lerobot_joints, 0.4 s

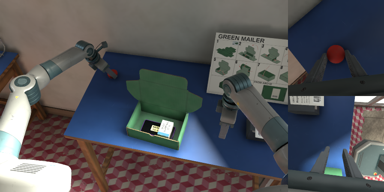R joints 104 55 -94 99 -81 96 -45, 601 -364 156, 0 0 -100, -100 2 0, 40. L joints 88 27 -97 48 99 -58 -12, 890 261 22, 36 -22 -91, -51 -86 0, 55. Torso joints 598. Base. Camera -37 -312 1080, 59 25 -76, 32 -94 -6
{"right_j1.pos": 104.2, "right_j2.pos": 55.3, "right_j3.pos": -94.3, "right_j4.pos": 99.1, "right_j5.pos": -80.8, "right_j6.pos": 95.8, "right_j7.pos": -45.0, "right_grip.pos": 31, "left_j1.pos": 88.2, "left_j2.pos": 26.9, "left_j3.pos": -96.9, "left_j4.pos": 47.5, "left_j5.pos": 99.0, "left_j6.pos": -58.4, "left_j7.pos": -11.9, "left_grip.pos": 43, "t1.pos": 598.1, "forward.pos": 0.0, "left.pos": 0.0, "turn_left.pos": 0.0}

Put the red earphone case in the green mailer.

{"right_j1.pos": 104.5, "right_j2.pos": 55.4, "right_j3.pos": -94.2, "right_j4.pos": 99.2, "right_j5.pos": -80.5, "right_j6.pos": 96.1, "right_j7.pos": -45.0, "right_grip.pos": 31, "left_j1.pos": 93.9, "left_j2.pos": 27.7, "left_j3.pos": -98.5, "left_j4.pos": 49.7, "left_j5.pos": 101.2, "left_j6.pos": -62.2, "left_j7.pos": -10.3, "left_grip.pos": 41, "t1.pos": 595.1, "forward.pos": 0.0, "left.pos": 0.0, "turn_left.pos": 0.0}
